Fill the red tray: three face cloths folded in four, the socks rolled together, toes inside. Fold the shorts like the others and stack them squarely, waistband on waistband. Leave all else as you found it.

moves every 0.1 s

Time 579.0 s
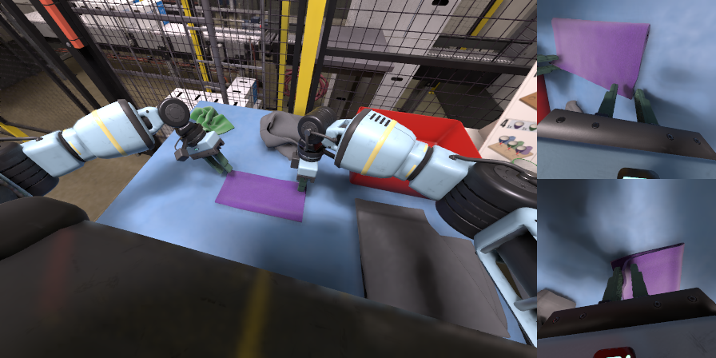C555 R530618332496599487479486403022e586556286 L467613344545588482416548525034e387561301 E514554

R501499504506500499500 L493491501502500507500
R500498504506500498506 L492492501503500507500
R501496504505500498500 L492492498503499507500
R502493504503500499505 L493491496503497507500
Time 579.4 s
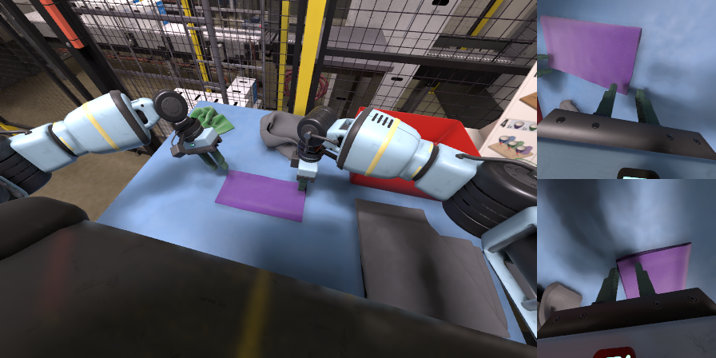C555 R530617334499600495479495402035e587555285 L463609344535593487411538525034e386557301 E514554

R503492505503500500500 L494492496502496507500
R502492505503500500505 L494492496502496507503
R502492505503500499500 L493492495503496507500
R503492504503499499500 L493492495503497507500
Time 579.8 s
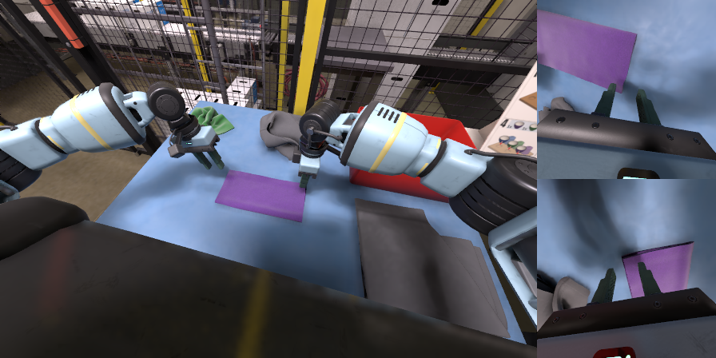C555 R531613336500600499479499402040e588553285 L460605342526596493406527521037e384554301 E514554

R507489499502493500500 L495496495501498505500
R512486494501487502500 L498499494500500503500
R514484491501485502500 L499500495501500503500
R514484491501484502503e521487492 L499500495
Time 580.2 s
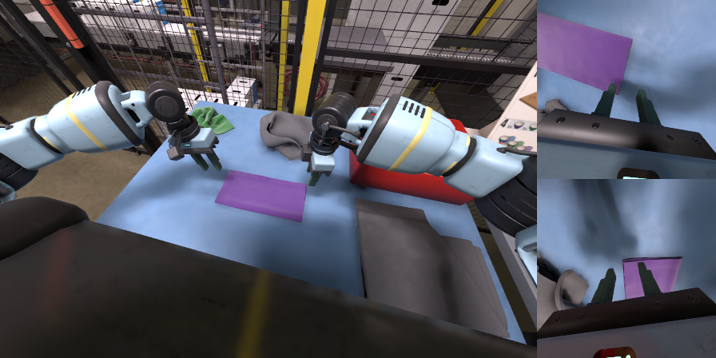C555 R536607333497600501498501400040e595550283 L459604340521598495404521520037e384553300 E514554

R514484491501484502500e519489492 L499500494501500502500
R514484491501484502500 L499500494501500502500
R514484491501484502500 L499500495501500502500
R514485491501485502500 L498500495501500502500
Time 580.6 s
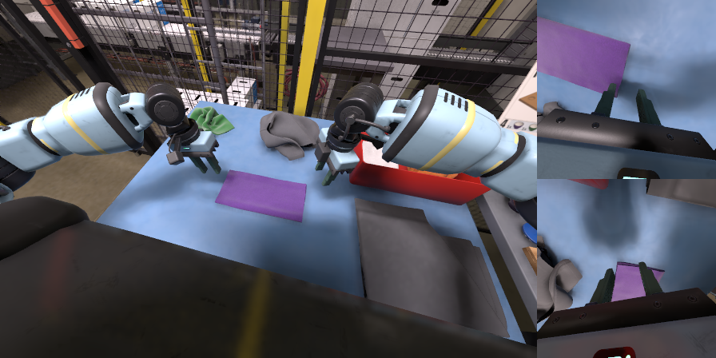C555 R542600330494600502523504403043e604546279 L459604337518598496404518520037e383553300 E514554

R515488490501485502500
R516492489502484502500
R516493489502484502500
R515493488502485502500
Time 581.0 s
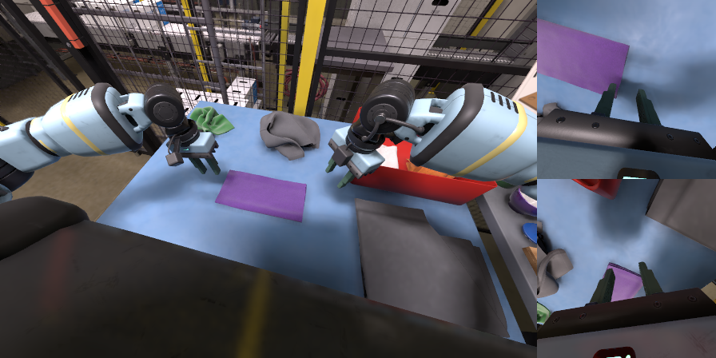C555 R549596325490599503545507411043e612544274 L459604337517598497404518520037e383553300 E514554

R515493488502485502500
R516494488502484502500
R516494488502484502500
R516493488503484502500
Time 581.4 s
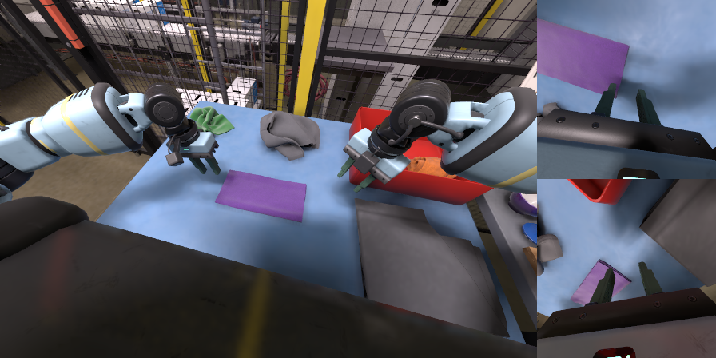C555 R556593319486599504565512425043e620544267 L459604337517598497404518520037e383553300 E514554

R515493488503485502500
R514494489502486502500
R509497493501491501500
hold
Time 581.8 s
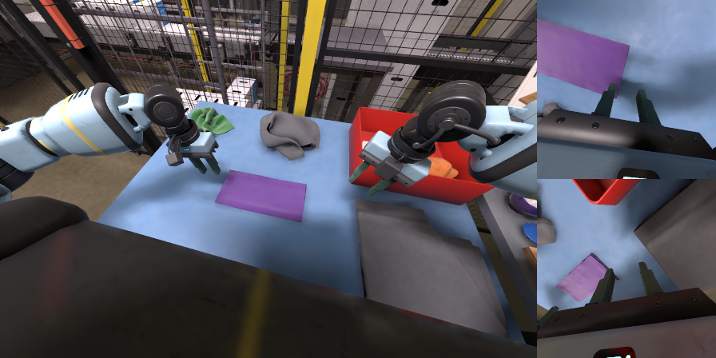C555 R561591316483598505576516438043e626544260 L459604337517598497404518520037e383553300 E514554

R500500500
hold
L501501499
L506507498
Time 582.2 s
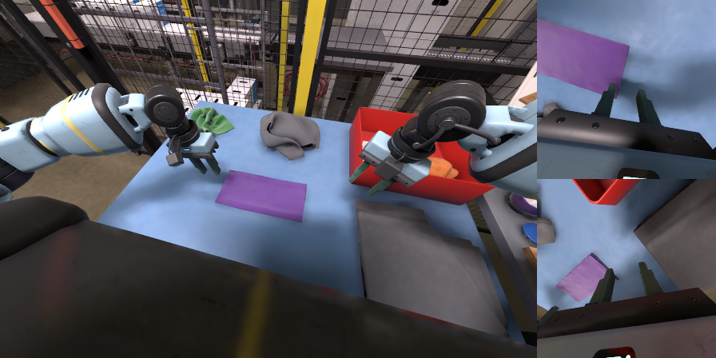C555 R561591316483598504576516437043e626544260 L459605337517598497404518520037e383553300 E514554

L511514498
L513516498e509505507
L514516498
L513516498
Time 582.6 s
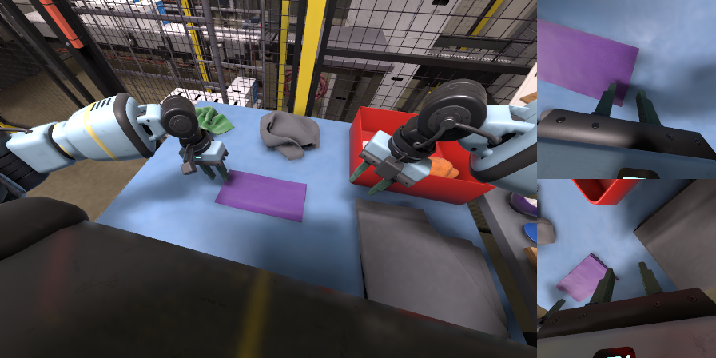C555 R561591315483598504576516437043e626543260 L465611336517598497404518521037e387555302 E514554

L513516498
L508515499
L503514500
L500513500
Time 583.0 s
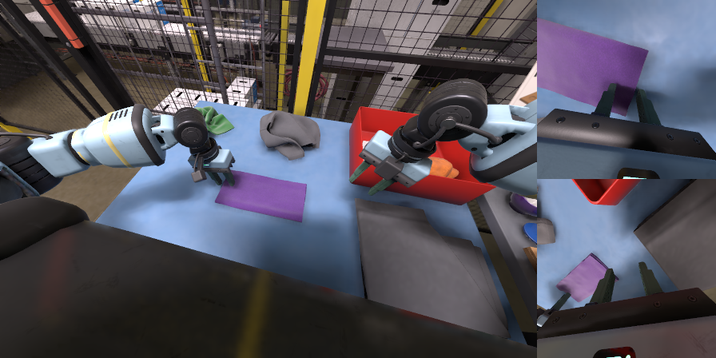C555 R561591315483598504576516437043e626543260 L468618335517598497404518520037e389559303 E514554

L499513500
hold
L500502500500500500492
L501500500
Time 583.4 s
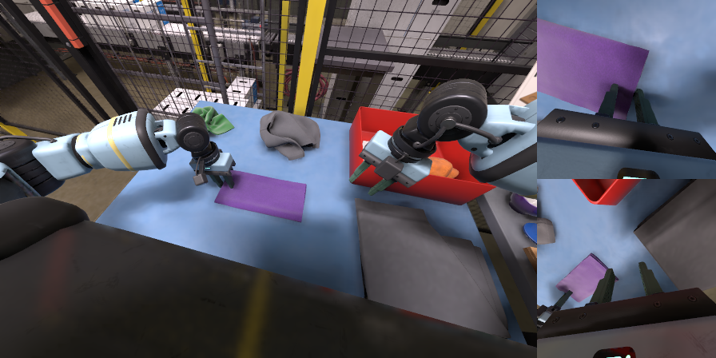C555 R561591315483598504576516437043e626543260 L468621335517598497404518520029e390560303 E514554

L502501499500500500492
L503501499
L503500499500500500490
L502500500500500500490
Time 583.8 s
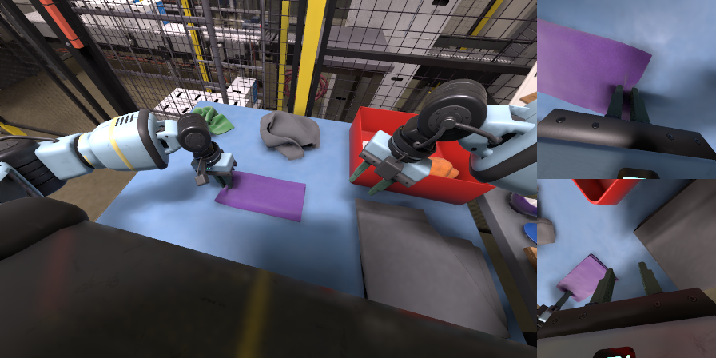C555 R561591315483598504576516437043e626543260 L469621335517598497404518520014e390560303 E514554

L502501500500500500493
L502501499500500500493
L502501499
L503501499
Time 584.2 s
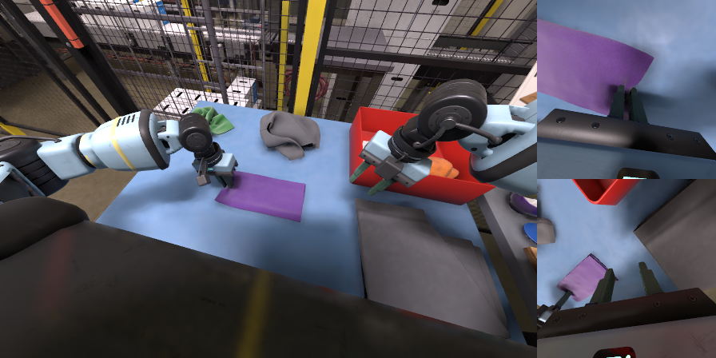C555 R561591315483598504576516437043e626543260 L470621335518598497404518521009e391561304 E514554

hold
L501501500
hold
hold
L502497500500500501500
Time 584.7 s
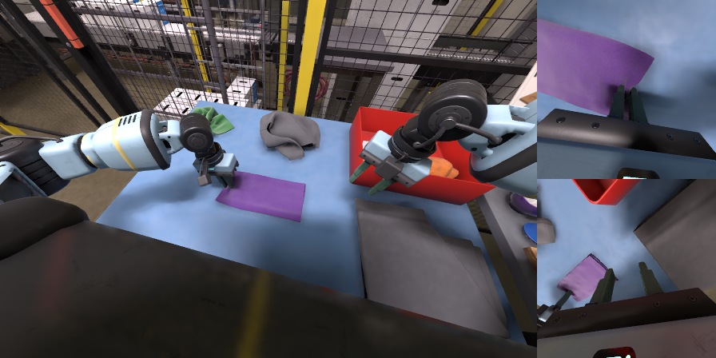C555 R561591315483598504576516437043e626543260 L470621335517598497404518521009e391561304 E514554

L503493499500500502500
L504491499
L505490499500500501500
L504490499500500502500
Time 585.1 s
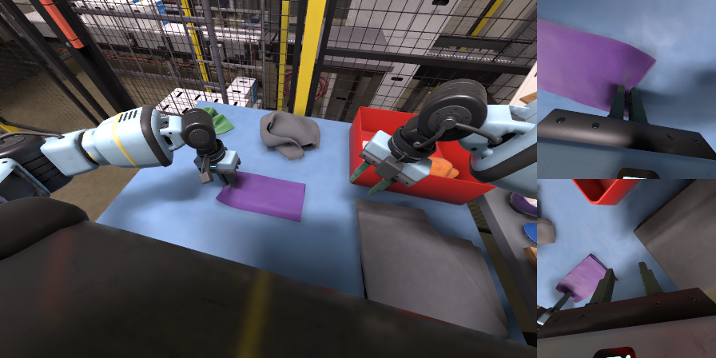C555 R561591315483598504576516437043e626543260 L472617334515599497403516521009e393560306 E514554

L504489499
L508487499501500502500
L511484498501500503500
L513483497500500504500
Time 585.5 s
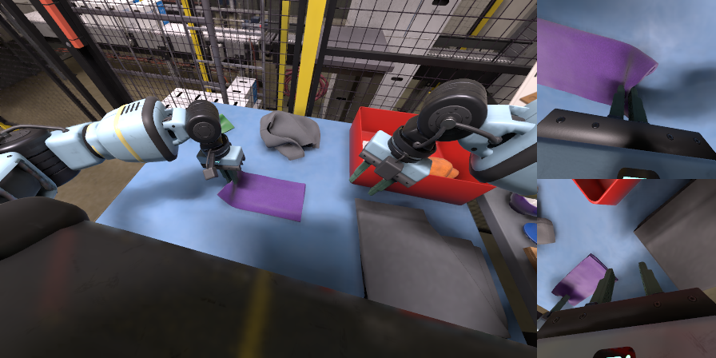C555 R561591315483598504576516437043e626543260 L475611334512599498403512521009e397558308 E514554

L512484497500500503500
L507491498500500502500
hold
L500500500
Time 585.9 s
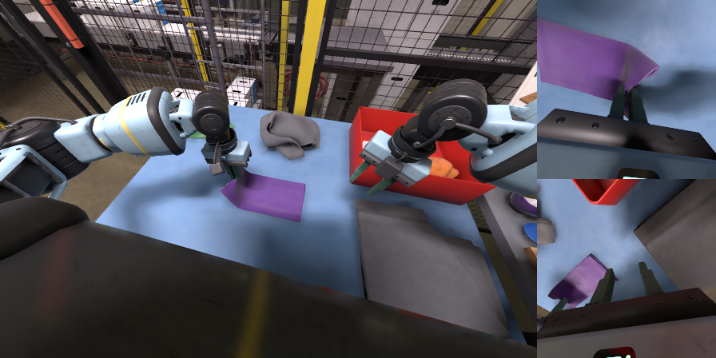C555 R561591315483598504576516437043e626543260 L478607333509600498403509521009e401557311 E514554

hold
L501499500
L507496498501500502500
L514491497501500503500
L517489496501500503500e519492510
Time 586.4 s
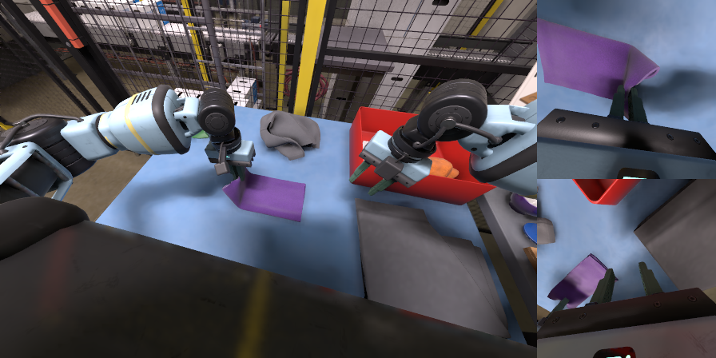C555 R561591315483598504576516437043e626543260 L482605332506600499402506521009e404556313 E514554

L517488496501500504500
L516489496501500504500
L516490496500500504500
L518493496500500504500
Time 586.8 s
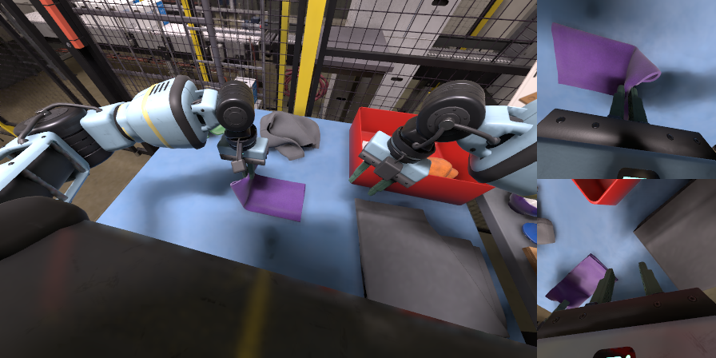C555 R561591316483598504576516437043e626544260 L489600331500600500402500521009e413553317 E514554

L520497495501500504500
L521499494501500504500
L521499495501500505500
L521499495501500505500
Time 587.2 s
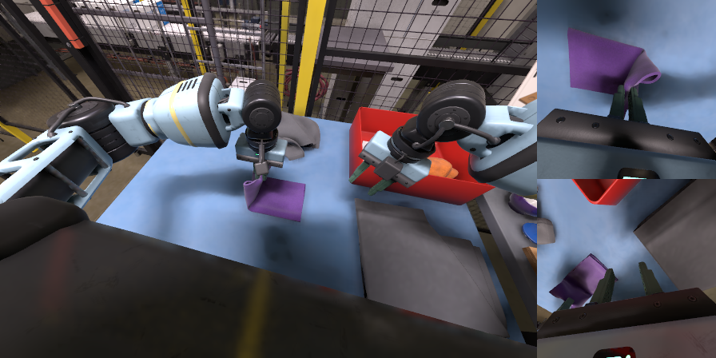C555 R561591316483598504576516437043e626544260 L498599329494600501402494521009e426553321 E514554

L521500495501500504500
L521504495501500504500e527492504
L520508495501500504500e527488503
L520510495501500504500e527493501
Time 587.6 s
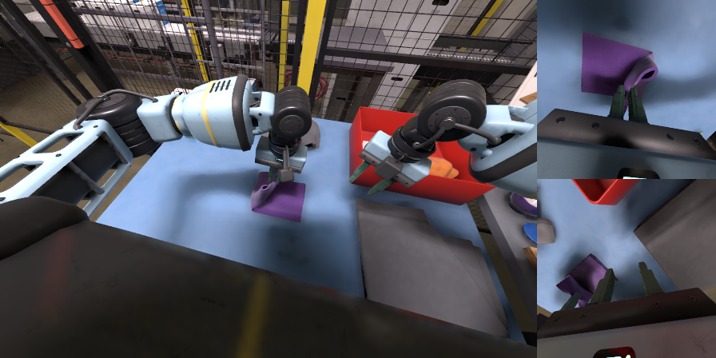C555 R561591316483598504576516437043e626544260 L507601326487599503403487521009e438550322 E514555

L520510495501500504500
L520511495501500504500
L519510496501500504500
L516511496501500504500
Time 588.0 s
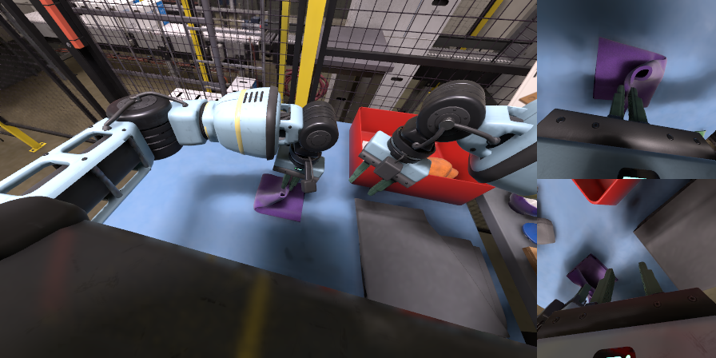C555 R561591316483598504576516437043e626544260 L516606325480598504404480520009e450550321 E514554

L512511497
L510511498501500502500
L509511498501500502500
L509512497501500502500
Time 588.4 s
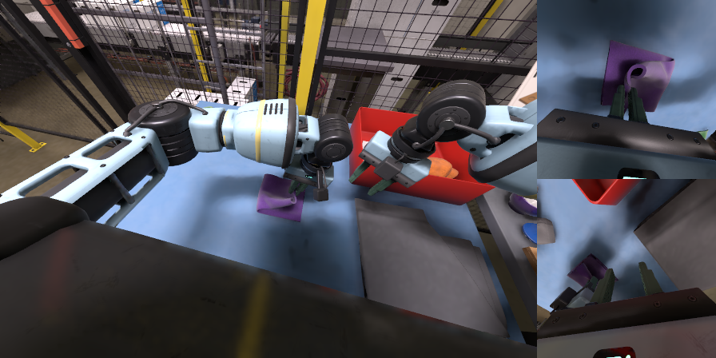C555 R561591316483598504576516437043e626544260 L521611323477597505405476520009e457553320 E514554

L510512497501500502500
L510511498500500502500
L508509498
L504505499
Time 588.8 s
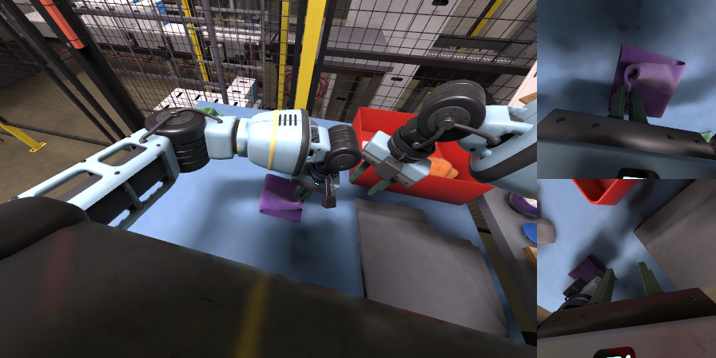C555 R561591316483598504576516437043e626544260 L525615322474596505406473520009e463555318 E514554

L501502500501500500500
hold
hold
L501501499499500496500
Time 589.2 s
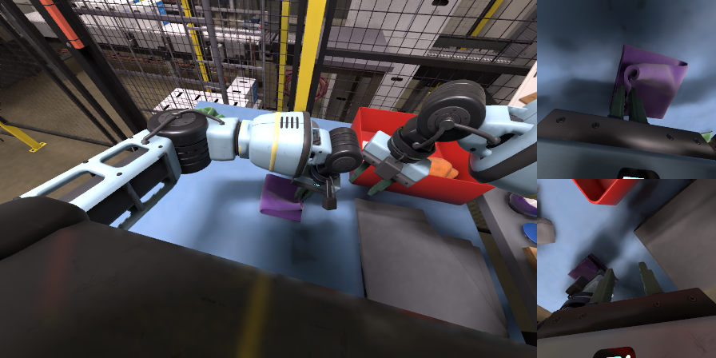C555 R561591316483598504576516437043e626544260 L525616322474596506406473520009e463555317 E514554

L502502499498500492500
L501501500498500493500
L501500500
hold
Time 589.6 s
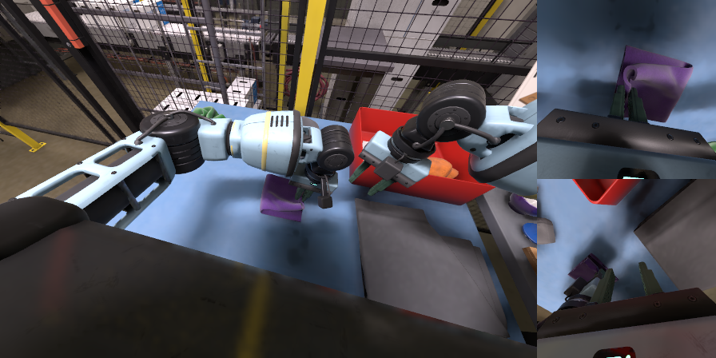C555 R561591316483598504576516437043e626544260 L526616322482598504404482521009e459557318 E514554

hold
L501499500500500499505
L501498500500500498512
L501497500499500498500
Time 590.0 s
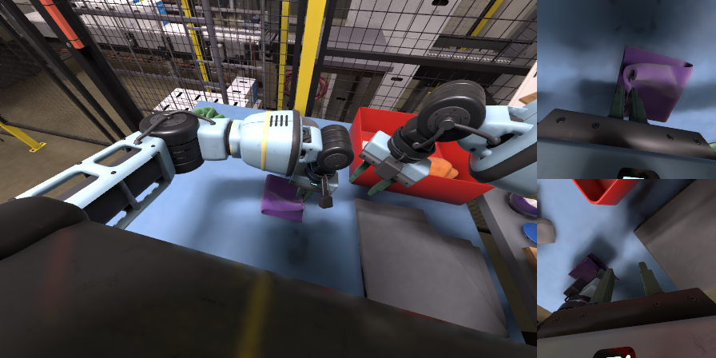C555 R561591316483598504576516437043e626544260 L526616322484599504404483521009e459557318 E514554

L501497500499500497523
L501498500500500497500
L501498500500500497525
L502497499499500497500
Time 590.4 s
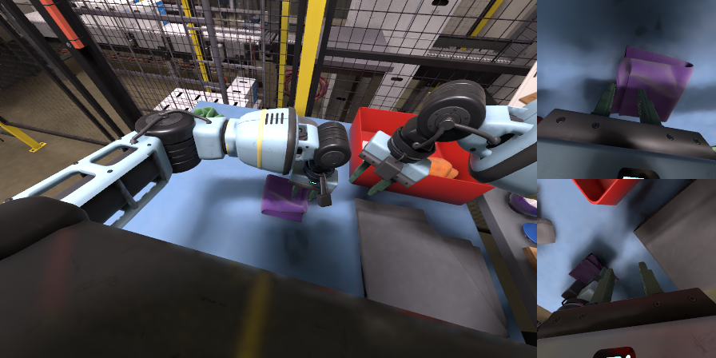C555 R561591316483598504576516437043e626544260 L527615322488599503403487521043e457557319 E514554

L501496499499499497500
L499488500499498497500
L498479501499497497500
L497475501500497497500
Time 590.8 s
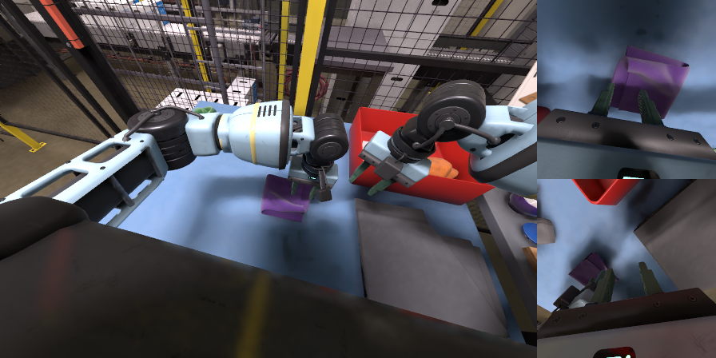C555 R561591316483598504576516437043e626544260 L526610322493600502402492518043e454555320 E514554

L495476502500497497500e489488504
L485480506500495497500e480489505
L473484512501492497500e469492505
L467487514502491497500e464493504
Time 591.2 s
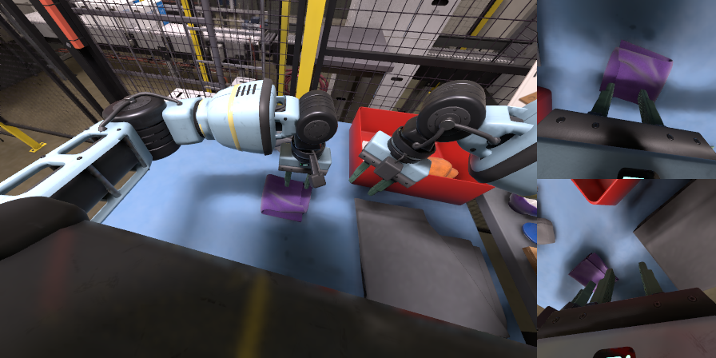C555 R561591316483598504576516437043e626544260 L520601325497600502401497510043e444551322 E514554

L467486514503492498500e464493502
L468486513503492498500
L468486514502491498500
L468486514502491498500
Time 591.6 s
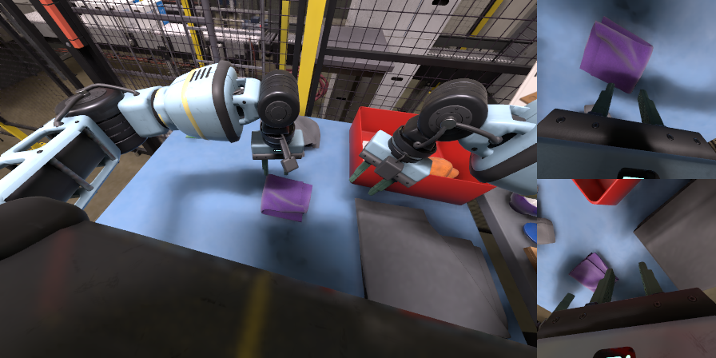C555 R561590315483598505576516437043e626543260 L505594331501600506400501497043e429548322 E514554

L467488515502492497500
L466492517502492497500
L465498520502492497500
L466500522502492497500
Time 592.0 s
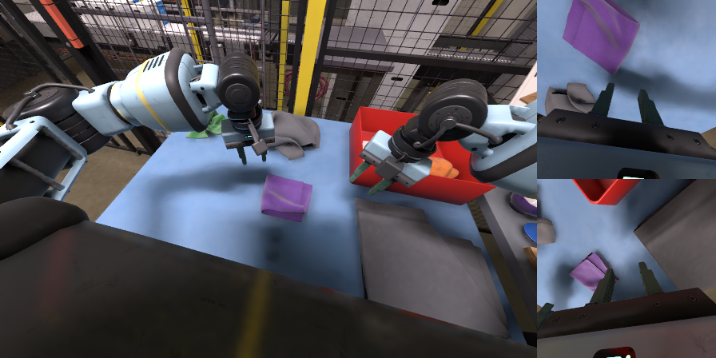C555 R561591315483598505576516437043e626543260 L490590338504599510401506484043e413547318 E514554

L465501522502492497500
L465501522502492496500e468497486
L465500522502492496500
L465499522502492496500
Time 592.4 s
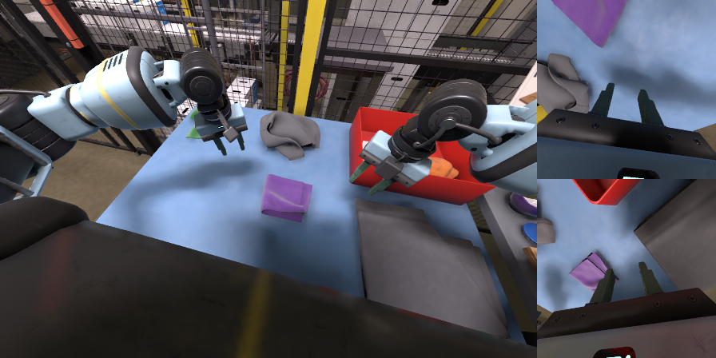C555 R561591316483598505576516437043e626543260 L475591348509599514405512473043e399546312 E514554

L465500522502492497500
L464500522502492497500
L464500522502492496500
L465500521502492496500
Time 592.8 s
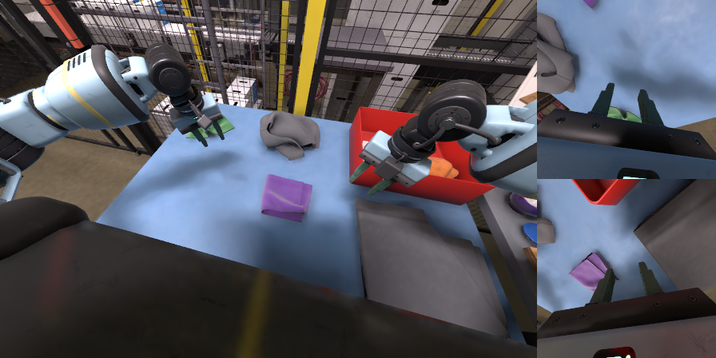C555 R561591316483598504576516437043e626544260 L459591357512598518409518462043e388547305 E514554

L466501521501492497500
L469504522500493497500
L471508522500495496500e491499492
L472510521500496496500
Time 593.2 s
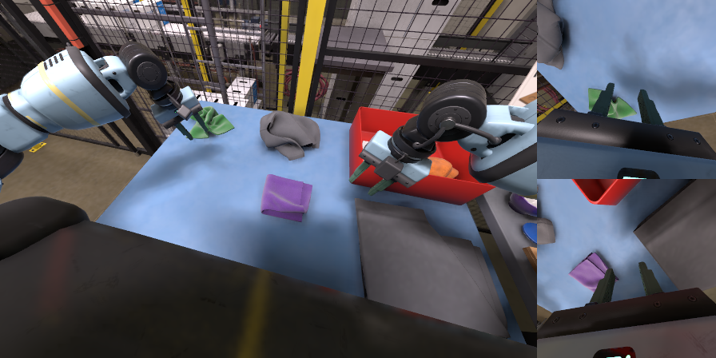C555 R561591316483598504576516437043e626544260 L445593367516597519415523453043e383547301 E514554

L472509521499496497500
L473509520499496497500
L474509521499496496500
L473509521499495496500
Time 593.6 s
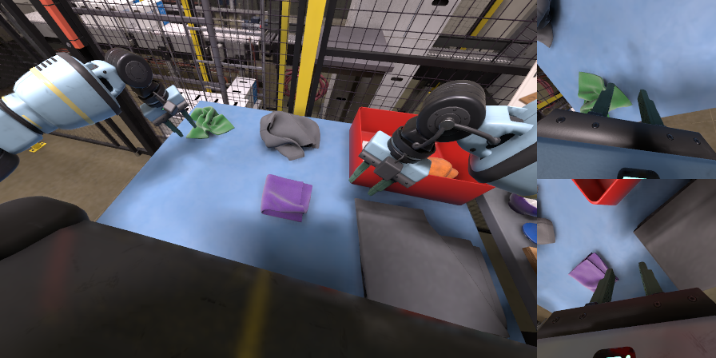C555 R561591316483598504576516437043e626544260 L433597376520596519419527447043e382548300 E514554

L473509521500495496500
L473509521500496497500
L475509519499497497500
L485505512
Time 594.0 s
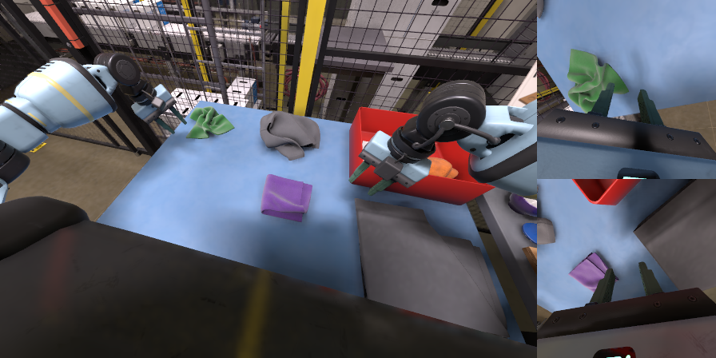C555 R561591316483598504576516437043e626544260 L421601385525595519424531442043e384550301 E514554

L495501504500499500500
hold
hold
R504496506500507501500
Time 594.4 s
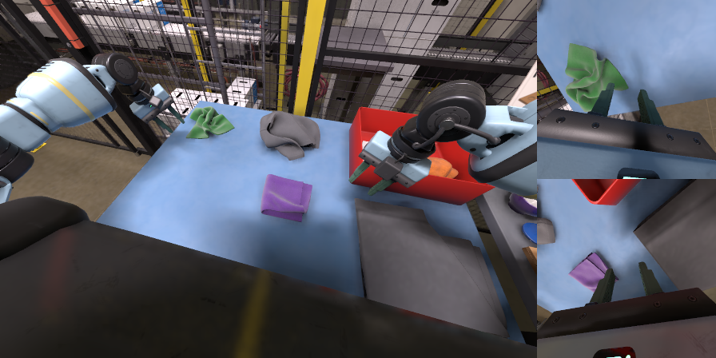C555 R561591316483598504576516437043e626544260 L420601386525595519425531442043e384550302 E514554

R507492511499513503497
R509491513499515504500
R509491513500516503500 L500500500
R509491513500516503500e502493498
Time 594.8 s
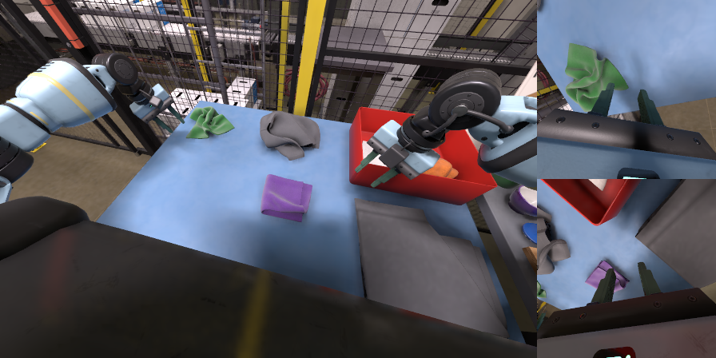C555 R564587321480598508560518422040e626543260 L420601386524595519425531442043e384550302 E514554

R508491513500516503496
R508491513500516503500
R509491513500515503500
R509491513500515503500
